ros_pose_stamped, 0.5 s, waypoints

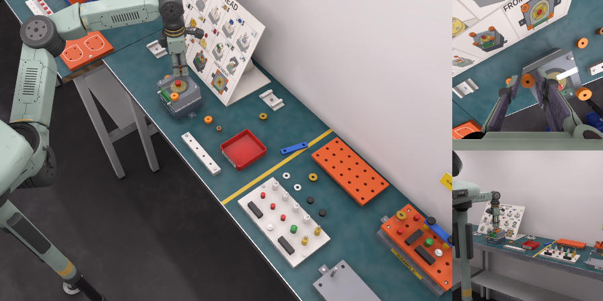R 777 -54 119, -1 0 -100, -72 -69 0, 32. Base. Camera 48 -783 1144, 44 34 -83, 58 -82 -3
pose: {position: {x: 0.7766, y: -0.0538, z: 0.1189}, orientation: {x: 0.919, y: -0.394, z: -0.002, w: 0.001}}
gripper: {position: 0.0324}
base: {forward: 0.0000, left: 0.0000, turn_left: 0.000}

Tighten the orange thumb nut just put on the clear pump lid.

pose: {position: {x: 0.7766, y: -0.0540, z: 0.1192}, orientation: {x: 0.991, y: 0.132, z: -0.001, w: 0.002}}
base: {forward: 0.0000, left: 0.0002, turn_left: 0.000}
